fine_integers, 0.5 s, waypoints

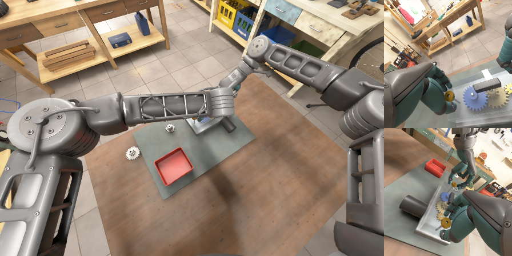R 590 -219 107, -1 -1 -100, -31 95 0, 33, tips 15 23 124, 24 71 126, 6 70 125, -10 41 66. L 517 -60 109, 0 -1 -100, -76 -65 1, 33, tips 15 -22 124, 24 -71 125, 7 -71 125, -10 -41 66. Base. Head -8 64. Camera 222 -8 597, 44 -6 -90, -13 -99 0
58969,-21940,10689,4880,-30901,100,3265,1489,2293,12416,2354,7066,12552,646,7050,12522,-1003,4051,6598,51670,-6013,10938,28433,-13171,-25,3347,1505,-2224,12417,2351,-7072,12497,673,-7071,12519,-993,-4055,6598,0,0,0,-1345,11124

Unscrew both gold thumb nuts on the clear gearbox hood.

58874,-21957,10774,-9869,-29744,-43,3298,1463,2325,12411,2347,7044,12565,646,6995,12498,-1005,4003,6541,51469,-5882,10904,19281,-24713,-73,3368,1517,-2225,12419,2348,-7078,12495,671,-7077,12516,-992,-4064,6549,-1,-3,0,-1350,11122
